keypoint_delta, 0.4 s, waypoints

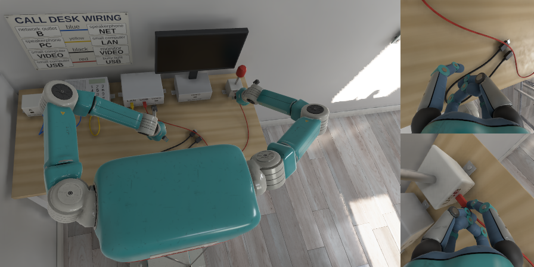R 365 1156 788, -9 87 48, 17 49 -86, 0, tips 0 13 106, 7 0 123, 0 -15 78, -7 0 123. L -5 1101 529, 26 93 28, 63 -38 68, 0, tips 0 -13 105, 17 0 123, 0 15 78, -16 0 123. Base. Camera 1196, 13 89 44, 99 -15 0

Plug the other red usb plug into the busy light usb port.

R498498510496497503496497503t500503497i486499493m500498501r513499493 L500501502500500500500501501t500497496i500500500m500502501r500500500 B501500500
